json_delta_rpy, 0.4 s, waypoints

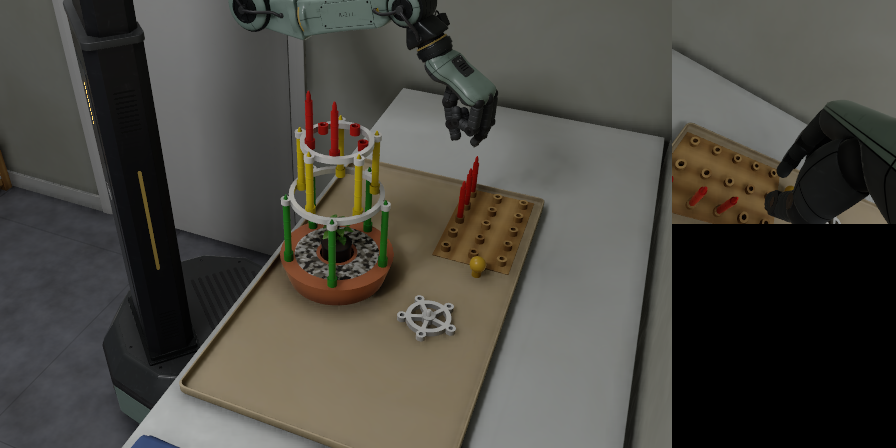R 435 -518 218, -1 -1 -100, 49 -87 1, 9, tips 20 37 149, 21 76 150, 8 53 90, -14 48 79. Base. Camera -276 -1494 907, 33 72 -60, 91 -41 0

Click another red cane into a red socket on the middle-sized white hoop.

{"arm": {"position": {"x": 13.9, "y": 2.2, "z": -76.8}, "rotation": {"roll": 0.4, "pitch": -0.2, "yaw": 5.8}, "thumb": {"thumb_x": 0.1, "thumb_y": 0.1, "thumb_z": 0.0}, "index": {"index_x": -0.4, "index_y": -0.2, "index_z": -0.1}, "middle": {"middle_x": 0.0, "middle_y": 0.0, "middle_z": 0.2}, "ring": {"ring_x": 0.0, "ring_y": 0.3, "ring_z": -0.4}}}
